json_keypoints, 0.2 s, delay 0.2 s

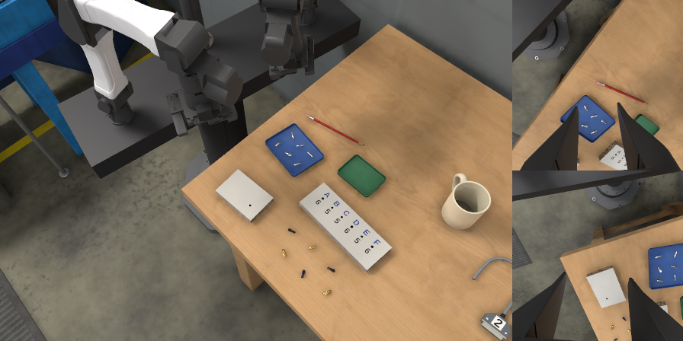R 295 -158 205, -1 -1 -100, 25 97 -1, 75. L 292 107 180, 12 15 -98, 58 80 19, 47. Camera 905 -352 1024, -44 22 -87, 55 83 -6
{"right": {"points": [295.8, -157.1, 324.5, 282.7, -203.8, 204.9, 306.5, -111.8, 204.2]}, "left": {"points": [277.7, 89.3, 297.5, 311.0, 133.5, 185.9, 272.5, 80.2, 173.4]}}

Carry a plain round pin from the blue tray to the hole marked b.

{"right": {"points": [317.6, -202.0, 324.7, 296.3, -245.0, 204.9, 336.0, -158.8, 204.4]}, "left": {"points": [304.0, 70.1, 278.7, 349.6, 108.7, 170.9, 301.8, 83.5, 156.2]}}
